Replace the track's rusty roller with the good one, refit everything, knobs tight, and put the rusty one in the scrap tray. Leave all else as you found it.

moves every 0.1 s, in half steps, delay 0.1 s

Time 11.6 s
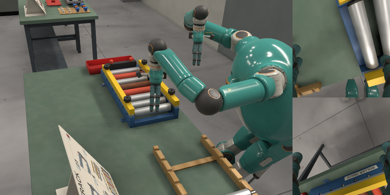C530 R573650614499600501494501400126t500425646i512574647m488574647e575626680 L517661520500600500505500600126t500575645i512426647m488426647e561630466

hold
B501499501
B503495505
B506490510
B510485515
B513481520
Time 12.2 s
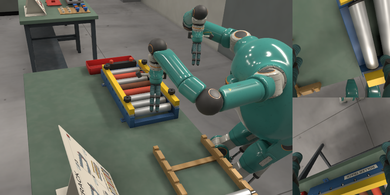C530 R571650615499600501496501400126t500425646i512574647m488574647e572626681 L517661520499600500504500600126t500575645i512426647m488426647e561630467

B516477524
B518474527
B521471531
B523468534
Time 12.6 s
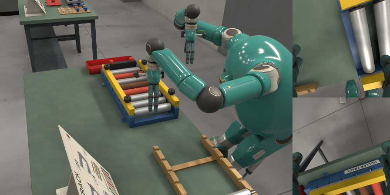C530 R562650619499600501503501400126t500425646i512574647m488574647e558626685 L514661520499600500497500600126t500575645i512426647m488426647e562630470

B524466535
B524465537
B525465538
B525464538
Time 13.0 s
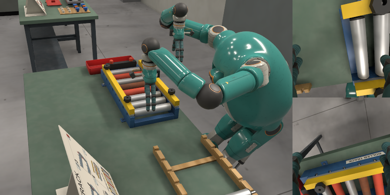C530 R547650624499600501514501401126t500425646i512574647m488574647e536626689 L510661521499600500486500599126t500575645i512426647m488426647e563630476

B525464537
B525465536
B523468534
B521470532
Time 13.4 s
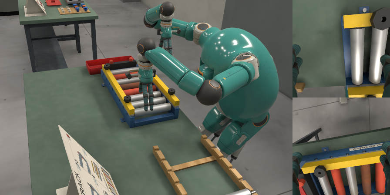C530 R529650628499600500526501403126t500425646i512574647m488574647e507626691 L505661521499600500474500596126t500575645i512426647m488426647e564630484

B519472530
B517476526
B514480521
B511484517
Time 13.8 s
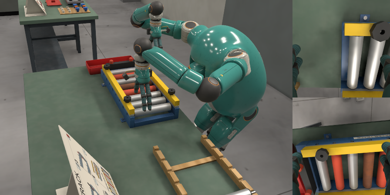C530 R517650629499600500534501406126t500425646i512574647m488574647e494626690 L502661520499600500466500594126t500575645i512426647m488426647e564630487

B508488513
B505493507
hold
hold
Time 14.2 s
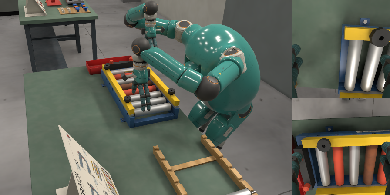C530 R512650629499600500537500407126t500425646i512574647m488574647e485626689 L501661520500600500462500593126t500575645i512426647m488426647e563630489

hold
hold
hold
R479502496500520500500t500505500i500495500m500495500e508482518 L496500505500508500500t500495500i500505500m500505500e498492501
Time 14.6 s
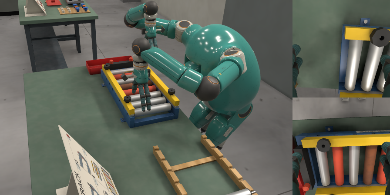C530 R512650629499600500537501407126t500425646i512574647m488574647e485626689 L501661520499600500462500593126t500575645i512426647m488426647e563630489

R458504491500542500500t500512500i500488500m500488500e514464533 L492498507500520500500t500488500i500512500m500512500e499476503
R434508489500564500500t500511500i500489500m500489500e520448539 L487496514500536500500t500488500i500512500m500512500e492470507
R419510486500578500500t500509499i500490499m500490499e522446531 L481494520500548500500t500490500i500511500m500511500e486468512
R412510486498586501500t500507499i500490499m500490499e512470514 L478494522500554500500t500493500i500511500m500511500e486460515
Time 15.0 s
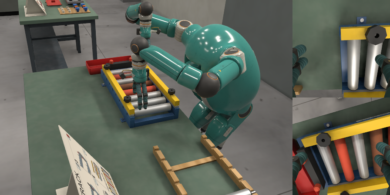C530 R504651627500600501509501400110t500436646i512563647m488563647e488619695 L499660521499600500477500597110t500564646i512437647m488437647e563626490

R411510484499588503500t500506500i500489500m500489500e502490499 L476494523500556500500t500495500i500511500m500511500e487460517
R411510484499586503500t500506500i500488500m500488500e495500487 L479496523500556500500t500495500i500511500m500511500
R412510483499586503500t500507500i500487500m500487500 L478494522500556500500t500494500i500511500m500511500
R412512483500588500500t500508500i500488500m500488500 L476498523502556499500t500492500i500511500m500511500e479492519
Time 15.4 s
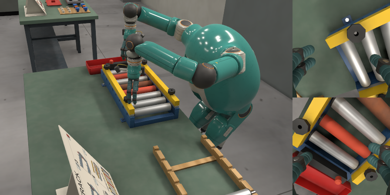C530 R482653624500600500440500420086t500445646i512548647m488548647e489615694 L494659527500600500524500597087t500556646i512452647m488452647e557619495

R411512484500588500500t500508500i500495500m500495500 L476504523502556499500t500491500i500511500m500511500e480490518
R412516483499586503500t500509500i500495500m500495500 L478512522500554500500t500491500i500505500m500505500e482496517
R418524484501582502500t500509500i500496500m500496500 L481524520500550500500t500491500i500504500m500504500
R435530486499564503500t500509500i500496500m500496500 L486526515501536502500t500492500
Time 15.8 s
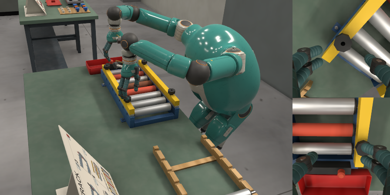C530 R462656620500600500404500474067t500455646i512539647m488539647e486616687 L489660532500600500561500579066t500545646i512462647m488462647e553618499

R458552491501542502500t500502500i500495500m500495500 L493542508500522500500t500500499i500504499m500504499
R480548493499522503500t500511499i500489499m500489499 L498530504500510500500t500491498i500510498m500510498
R495542498498508501500t500503500i500498500m500498500 L499522503500504500500t500497500i500502500m500502500
R500524500i500503500m500503500 Lt500488499i500505500m500505500
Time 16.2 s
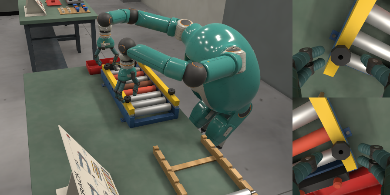C530 R454665618500600500400500502050t500464645i512531646m488531646e485621685 L487667534501600500572500569052t500538645i512469646m488469646e552622499

R500508500500500500500 L500502500t500501501i500495501m500495501
Lt500502500
hold
hold
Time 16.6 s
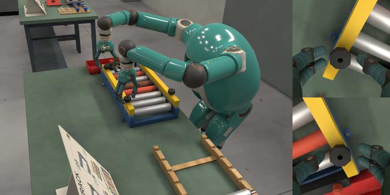C530 R454667619500600500400500502055t500464646i512535646m488535646e485621685 L487668534500600500572500569052t500535646i512466647m488466647e552622499

hold
R501500502t500508500i500492500m500492500 L499500498500498500500t500491500i500509500m500509500
R502502503500498500500t500512500i500488500m500488500 L496502498t500488500i500512500m500512500
R501502502500496500500t500512500i500488500m500488500 L497502499500496500500t500488500i500512500m500512500
R500500500500496500500t500512500i500488500m500488500 L500500500500496500500t500488500i500513500m500513500
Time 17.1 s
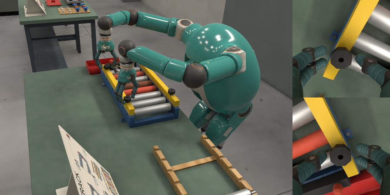C530 R454668619500600500400500501038t500472646i512528646m488528646e485621686 L487668533500600500571500570038t500528645i512473647m488473647e552622499

R500500500t500511500i500488500m500488500 Li500508500m500508500
R500500500500496500500t500507498i500497499m500497499 L500500500500496500500t500494497i500503498m500504498
R498502501500494500500t500518492i500488495m500491496 L500500500500494500500t500483492i500511495m500512495
R498502501500486500500t500528485i500480491m500483492 L499500498500486500500t500472486i500520491m500520491
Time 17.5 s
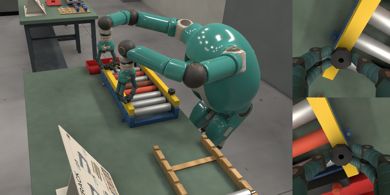C530 R455668619500600500400500498027t500477646i512522647m488520647e485621686 L487668534500600500569500572027t500523645i512479647m488479647e552622499

R498500501500458500500 L499498498500452500500t500472486i500521491m500521491
R497498499500426500500t500528485i500479491m500482492 L499498498498416501500t500470486i500523491m500523491
R497498499500412500500t500528486 L499498498498400501500
R498498501500410500500 L499496498500398500500
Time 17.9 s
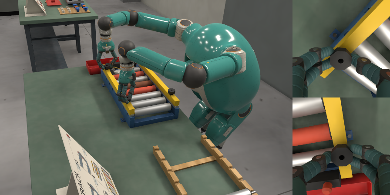C530 R455668619500600500405500468024t500479645i512521646m488519645e485622686 L487669534500600500541500591024t500522644i512480646m488480646e552622499

R498498501500410500500e500498500 L499498498500398500500
R497498499500410500500 L499498498498398501500
R500498500500408500500 L499498498498398501500
R500498500500408500500 L499498498500396500500e501486502
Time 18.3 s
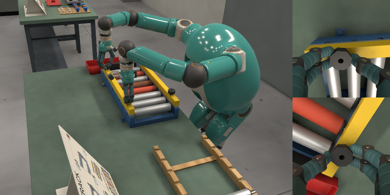C530 R454668619500600500454500411024t500479645i512521646m488519645e485623686 L487669534500600500457500590024t500522644i512480646m488480646e552622499

R500498500500410500500t500525488i500480492m500483494 L500498500500398500500
R500498500500410500500t500519492i500484495m500488496 L500498500500398500500
R502498499500410500500t500518492i500485495 L502498499500398500500
R502498499502408499500 L502498499500396500500
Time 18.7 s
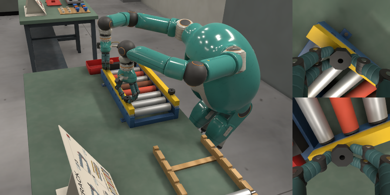C530 R454668619500600499512499401025t500479645i512522646m488520645e485624686 L487668533500600500410500544024t500521644i512480646m488480646e552620499

R503498501502410499500e500500500 L500498500498398501500
R501498502500410500500t500522491i500482494m500486495 L500498500497398499500
R501498502500408500500t500525488i500480492m500483493 L501498502500398500500e501486502
R501498502500410500500t500527487i500478491m500481493 L501498502500398500500
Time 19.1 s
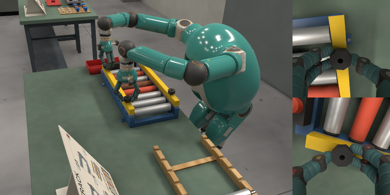C530 R454668619500600499572500431025t500479645i512522646m488520646e484624685 L487668533500600500405500468024t500521644i512480646m488480646e552619499

R502498503500410500500 L501498502500398500500
R502498503501410502500 L501498502500398500500
R502498503501410502500m500481492e500496500 L501498502498398501500
R502498503500410500500 L499498503498398501500
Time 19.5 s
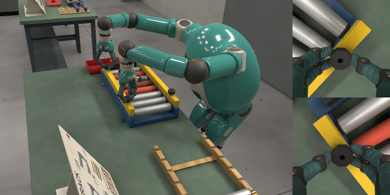C530 R454668618500600500600500500024t500479644i512521646m488520645e484625685 L487668533500600500463500407024t500521644i512480646m488480646e553617499

R500498504500410500500 L499498503500398500500
R500498504500410500500 L498498501500398500500
R500498504501410502500 L498498501500398500500
R498498505501414502500e501496502 L498498501500404500500
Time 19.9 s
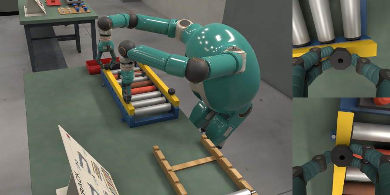C530 R454668618500600499582500557024t500479645i512521646m488519645e484626685 L487668533500600500528500404024t500521644i512480646m488480646e553616499

R498498505502448499500 L498498501500440500500
R498498505500482500500
L497498502498496501500
hold
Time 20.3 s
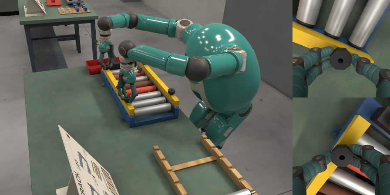C530 R455668618500600500553500585024t500479645i512521646m488519645e484626685 L487668533500600501568501427024t500521644i512480646m488480646e553615499

hold
R500500500500500500500 L500500500500500500500
hold
hold
hold
R500500500 L500500500
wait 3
Rt500526488m500483494 Lt500472487i500522491m500522491
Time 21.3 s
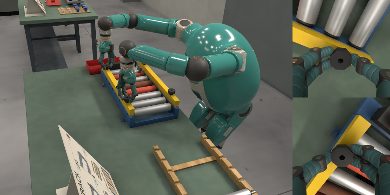C530 R455668618500600500552500585024t500479644i512521646m488519645e484626685 L487668533499600500569500427024t500521645i512480646m488480646e553615499

R499498503500502500500t500513495i500490496m500491497 L498498501500502500500t500486495i500511497m500511497
R498498505500506500500t500499500i500500501m500500501 L498498501500504500500t500501500i500500501m500500501
R498498505500510500500t500499500i500502500m500501500 L498498501499510498500t500501500i500498500m500498500
R498498504500520500500t500498500i500503500m500503500 L497498499499520498500t500502500i500497500m500497500
R498500504500552500500t500498500i500504500m500504500 L500500500500552500500t500503499i500497499m500496499
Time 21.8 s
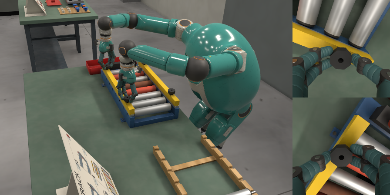C530 R455668618500600500556500583028t500476645i512523646m488521646e484626685 L487668533500600500566500425028t500524645i512478647m488478647e553615499

R499500503500586500500t500496500i500504500m500506500 L500500500500584500500t500505500i500494500m500494500
R500500500500600500500t500495500m500505500 L500500500500600500500t500505500
R500500500502602499500t500496500i500502500e501494502 L500500500502604499500t500503501
R500500500502602499500t500498500 L500500500502604499500
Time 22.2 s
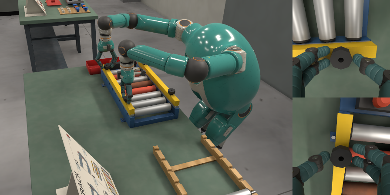C530 R454668619500600500591500541037t500472645i512527646m488526646e484626685 L487668533500600500517500401038t500528645i512473646m488473646e553616499

R500498500501604502500 L500500500500604500500e500502500
R502498499501604502500i500501501m500501501 L500498500500602500500
R500500500500604500500 L500502500500602500500
R500504500500602500500 L500504500500604500500
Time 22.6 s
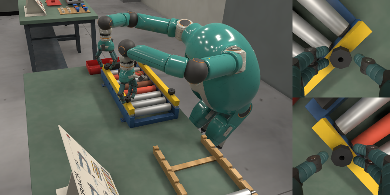C530 R455667619500600500594500466041t500470645i512528646m488528646e485624685 L487668533500600500443500418041t500530646i512472647m488472647e553617499

R500500500500602500500e501492502 L500498500500604500500
R500500500500604500500 L500498500502604499500
R500498500500602500500 L500500500502602499500
R500500500500602500500 L500500500501604502500
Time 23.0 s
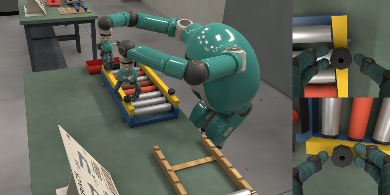C530 R454668619500600500543500410041t500470645i512529647m488529647e485624685 L487668533500600500402500482041t500530646i512472647m488472647e552619499

R500500500500602500500 L500500500501604502500
R500500500500604500500e502492503 L500500500500604500500
R500500500500604500500 L500500500500602500500e498500501
R500498500500604500500 L500500500500602500500
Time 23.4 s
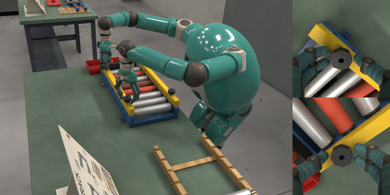C530 R454668619500600500467500406041t500470645i512529647m488529647e485623685 L487668533500600500418500557041t500530646i512472647m488472647e552621499

R500500500501604502500 L500498500500604500500
R500500500501604502500 L500500500502604499500
R500500500500602500500 L500502500502604499500
R500500500500602500500e502494503 L500502500500604500500
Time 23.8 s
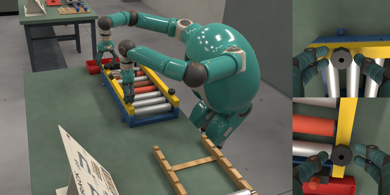C530 R454668619500600500410500456041t500470645i512529647m488529647e485622685 L487668533500600500481500598041t500530646i512472647m488472647e552622499

R500500500500602500500 L500500500500602500500
R500500500500602500500 L500498500500602500500e500500500
R500500500500604500500 L500498500500604500500
R500500500501602502500e502490499 L500500500502602499500
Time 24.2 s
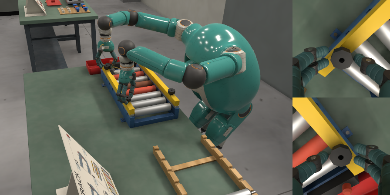C530 R454668619500600500405500532041t500470645i512529647m488529647e485622685 L487668533500600500556500583041t500530646i512472647m488472647e552623499

R500498500501602502500 L500500500502602499500
R500500500498604501500 L500500500501604502500
R500504500500596500500 L501504502500596500500
R500498500500560500500 L498498501500560500500
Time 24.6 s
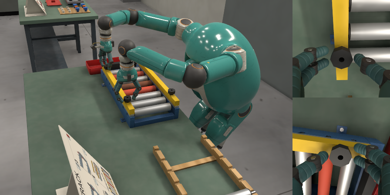C530 R454668619500600500463500593041t500470645i512529647m488529647e485620686 L487668533500600500599500511041t500530646i512472647m488472647e552623499

R500500500500522500500 L500500500500522500500
R500500500
hold
Rt500504501i500495500m500495500 Lt500496500i500504500m500504500
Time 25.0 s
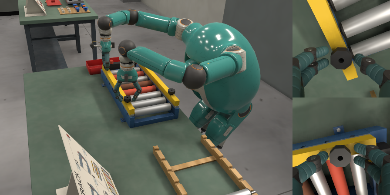C530 R454668619500600500480500598041t500470645i512529647m488529647e485620686 L487668533500600500600500493041t500530646i512472647m488472647e552623499

R500500500500498500500t500511501i500487500m500488500 L499498498500498500500t500488500i500512500m500512500
Rt500512500i500487500m500488500 Lt500488500i500512500m500512500
R500500500500496500500t500504499i500499499m500499499 L500500500500496500500t500497500i500501500m500501500
R500500500500496500500t500509496i500496497m500496497 L498500501500496500500t500489495i500507497m500505497
